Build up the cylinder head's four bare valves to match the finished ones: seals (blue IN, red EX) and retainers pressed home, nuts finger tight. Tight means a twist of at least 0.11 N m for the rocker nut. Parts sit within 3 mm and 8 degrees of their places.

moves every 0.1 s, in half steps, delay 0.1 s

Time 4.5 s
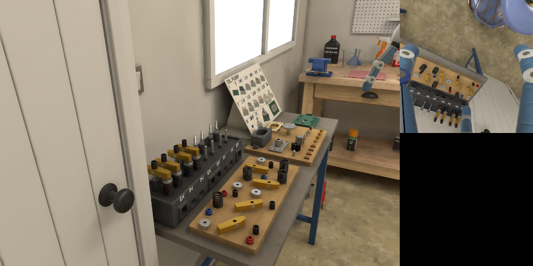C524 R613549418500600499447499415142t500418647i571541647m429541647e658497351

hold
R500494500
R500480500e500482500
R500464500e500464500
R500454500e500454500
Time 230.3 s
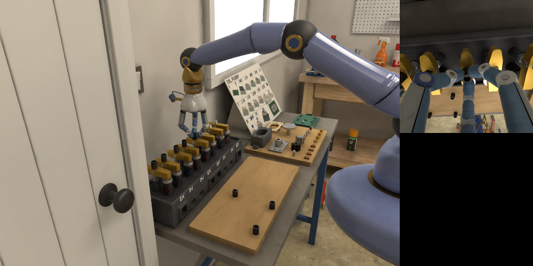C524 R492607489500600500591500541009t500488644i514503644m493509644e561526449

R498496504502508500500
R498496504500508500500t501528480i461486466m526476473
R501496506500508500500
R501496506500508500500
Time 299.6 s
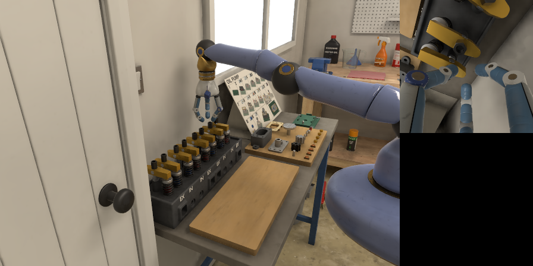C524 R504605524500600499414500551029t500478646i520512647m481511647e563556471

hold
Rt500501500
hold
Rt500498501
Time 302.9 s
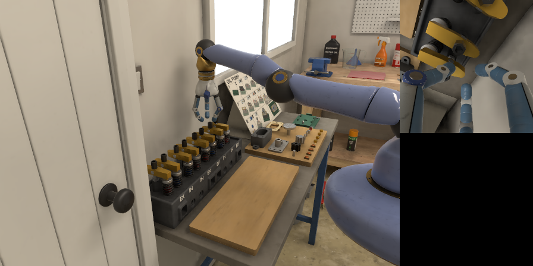C524 R504605524500600500414500551033t500473648i520512647m481511647e558561467

Rt500504499
Rt500504499
Rt500504499
hold
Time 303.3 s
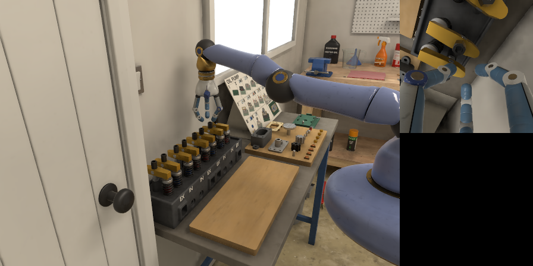C524 R504605524500600500414500551031t500475647i520512647m481511647e558561467

Rt500504498
hold
hold
R498496500500498500500
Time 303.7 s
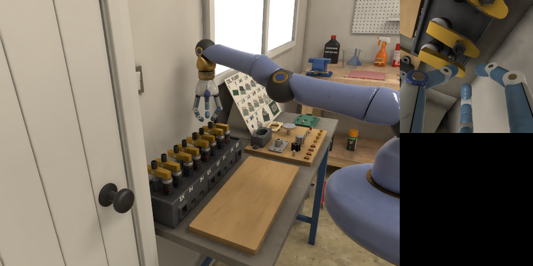C524 R504604524500600500414500551029t500478646i520512647m481511647e558561467

R492488499502494502500
R481476496504490504500t500500501
R475466493507488505500t500498501e522448516
R479464490507486505500e531436521
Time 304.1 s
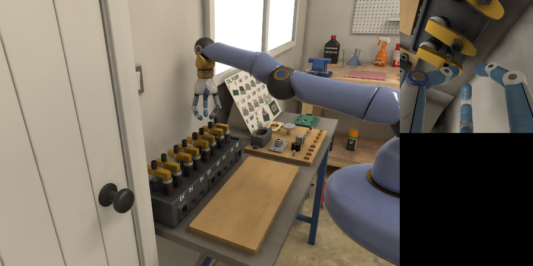C524 R502602524499600502412498548028t500479646i520512647m481511647e559557468

R488468487504488504500e538430514
R509478487502492500500e544424511
R527488489e550418510
R547498492496504498500e555420506
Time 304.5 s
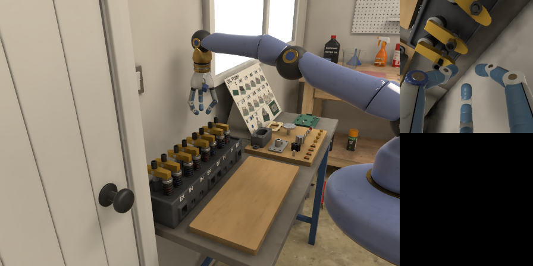C524 R499596521498600505409496540030t500477646i520512647m480511647e567543471

R562504495494510499500e550424500
R566508498494512499500e546434495
R560510499494514497500e536454494
R548508500494512497500e526472497
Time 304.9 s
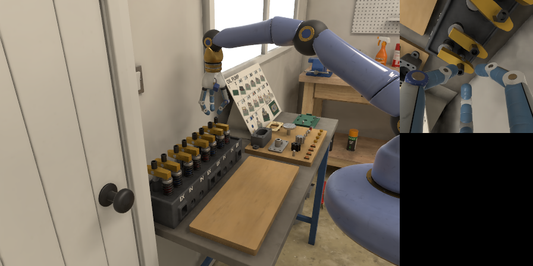C524 R511597520499600503411498545030t500477646i520512647m480511647e578526471

R528504501496506498500e514484498
hold
hold
hold
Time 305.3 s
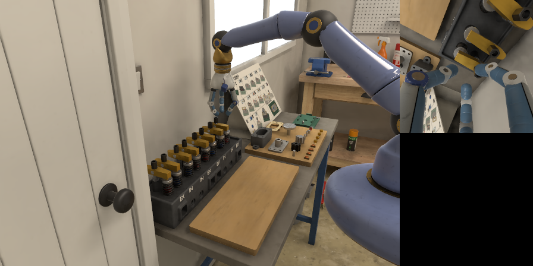C524 R518598520500600500414500550030t500477646i520512647m480511647e581522470

hold
hold
hold
B503500500
B510500500
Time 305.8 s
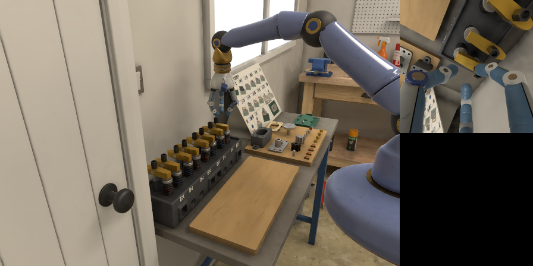C524 R518598520500600500414500550030t500477646i520512647m480511647e581522470

B517500500
B518500500
B513500500
hold
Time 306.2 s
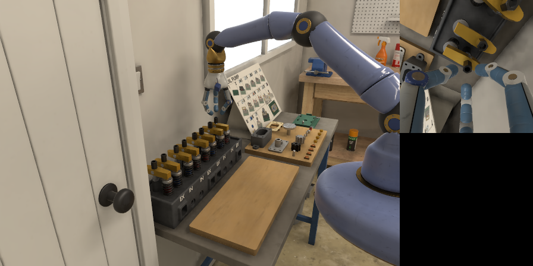C524 R512598524500600500414500550030t500477646i520512647m480511647e575522474

hold
hold
hold
R500508500
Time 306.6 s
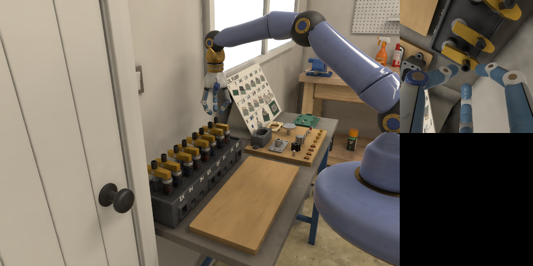C524 R512598524500600500414500550030t500477646i520512647m480511647e575522474

R502514498
R502524498500502500500
R502528500
R500526500
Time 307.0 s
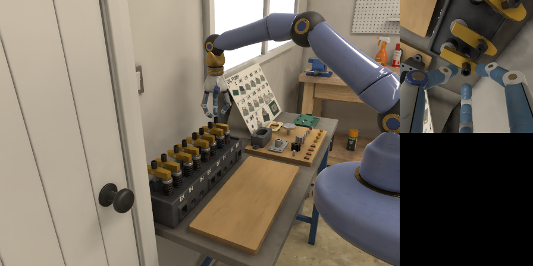C524 R512602524500600500414500551030t500477646i520512647m480511647e575522474

R500520500
hold
hold
hold
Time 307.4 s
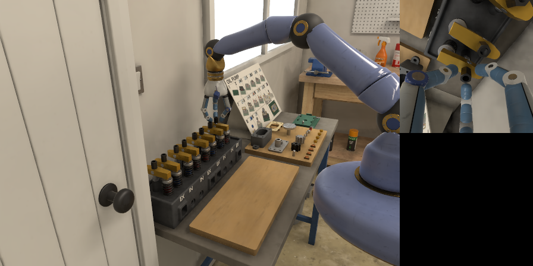C524 R512605524500600500414500551030t500477646i520512647m480511647e575524475

hold
hold
R502500498
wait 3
R480498500
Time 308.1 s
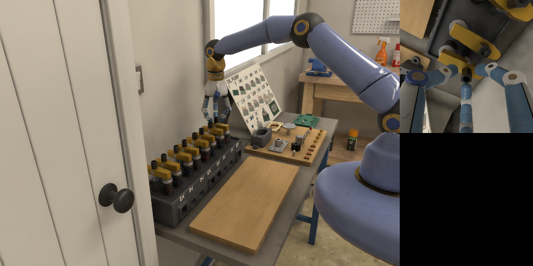C524 R512605524500600500414500551030t500477646i520512647m480511647e575523475

R462498500500502500500
R460500503
R473500507
R484500516
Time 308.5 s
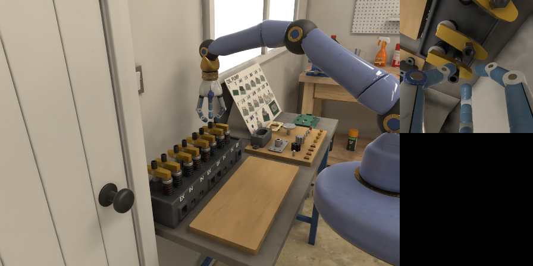C524 R507605523500600499415501552032t500473648i520512647m480511647e570528475

R493500523t500506499
R504500530t500506498
R516500532
R525502523
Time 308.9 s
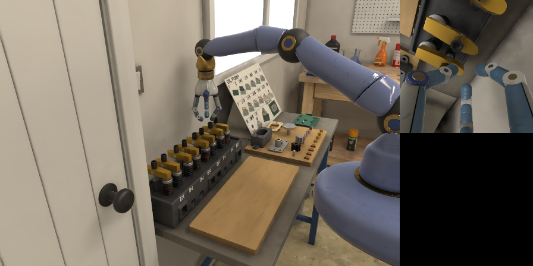C524 R504605526500600499415500552028t500480646i520512647m480511647e567534476

R527502511t500496502
R524500497t500495502
R519500488t500493503
R509502477t500493503
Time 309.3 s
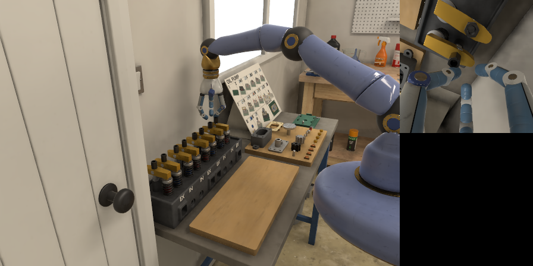C524 R509605530500600500415500552026t500483645i520512647m480511647e570532477

R499500472t500493503
R484500470t500494502
R477500475
R475500489
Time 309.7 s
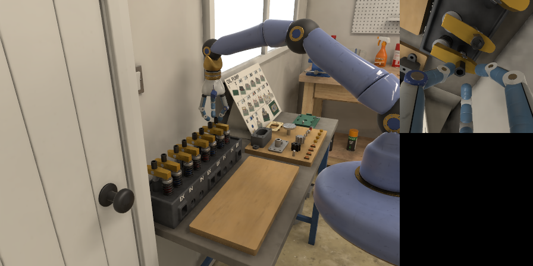C524 R509605524500600500414500552034t500471649i520512647m480511647e571527475

R478500503t500505498
R484500514t500506498
R491500523t500507497
R504500530t500508497
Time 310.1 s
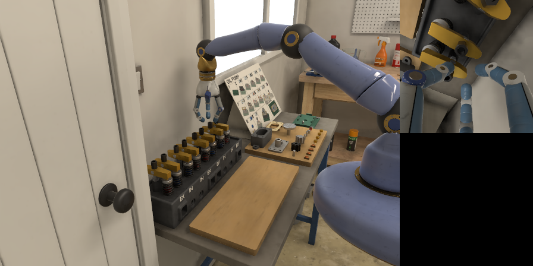C524 R504605525500600500414500552033t500473648i520512647m480511647e567533476

R516500530t500507498
R528500531t500508498
R535500526
R526500501
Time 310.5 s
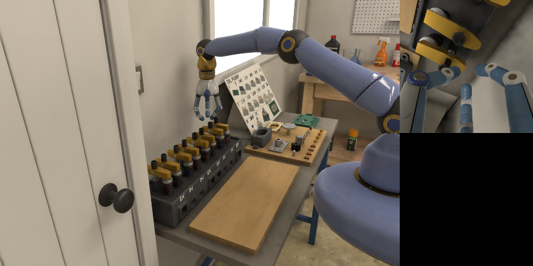C524 R506605529500600500415500553026t500483644i520512647m480511647e568534477

R514500484t500496501
R508500479t500496501
R499500474t500494502
R486498469t500493503
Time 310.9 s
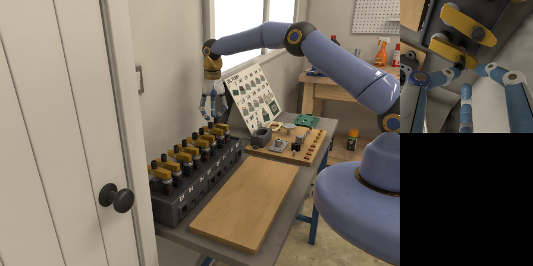C524 R510605529500600500415500552026t500482644i520512647m480511647e572529477

R474500469t500494502
R470500485
R476500503t500504499
R484500514t500506499
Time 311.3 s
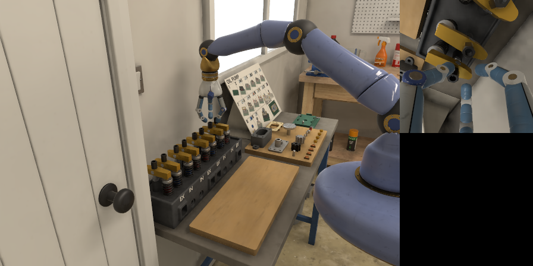C524 R507605523500600500414500552034t500471648i520512647m480511647e570528475

R490500521t500507498
R503502528t500508498
R516500532t500507498
R526500533t500507498
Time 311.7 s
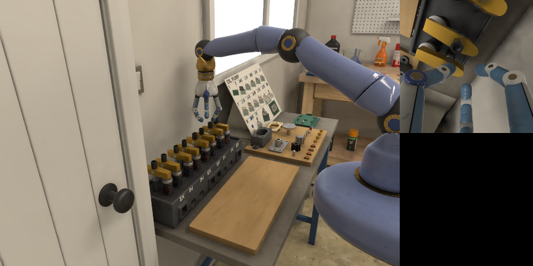C524 R503605525500600499415501552032t500474648i520512647m480511647e567534476

R533500524t500501499
R526500499t500496501
R514498484t500496501
R506500479t500495502
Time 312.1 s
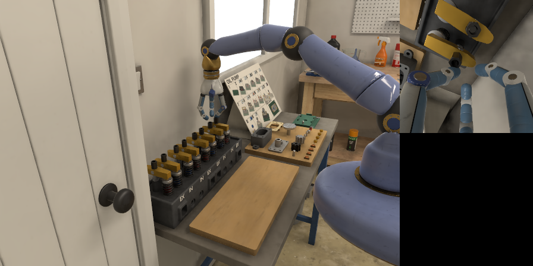C524 R509605530500600500415500552027t500482645i520512647m480511647e570531477

R499500474t500494502
R486500469t500494502
R474500471t500496501
R470500487
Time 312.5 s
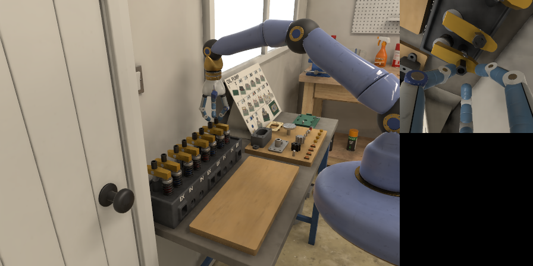C524 R510605526500600500414500552032t500473648i520512647m480511647e572527475

R476502503t500504499
R484502514t500505499
R491500523t500506499
R504500530t500507498
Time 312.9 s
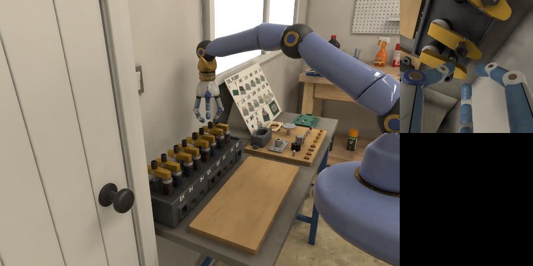C524 R504606524500600499414500552033t500473648i520512647m480511647e567533475

R516500532t500506498
R528500529
R530502517
R524502501t500495502
